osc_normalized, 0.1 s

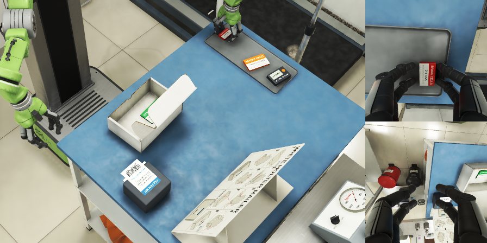R 481 -446 223, 33 12 -94, -8 99 10, 40, tips 18 -28 146, 18 28 147, -18 28 147, -18 -28 147. L 499 443 21, 0 0 -100, -100 -2 0, 43, tips 19 29 147, 18 -29 147, -18 -29 147, -18 30 147. Base. Camera 1257 -805 1581, -32 43 -84, 73 68 7

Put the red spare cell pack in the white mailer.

[0.000, 0.000, 0.000, 0.000, 0.000, 0.000, 0.36, 0.000, 0.000, 0.000, 0.000, 0.000, 0.000, 0.000, 0.000, 0.000, 0.000, 0.000, 0.000, 0.000, 0.000, 0.000, 0.000, 0.000, 0.000, 0.29, 0.000, 0.000, 0.000, 0.000, 0.000, 0.000, 0.000, 0.000, 0.000, 0.000, 0.000, 0.000, 0.000, 0.000, 0.000]
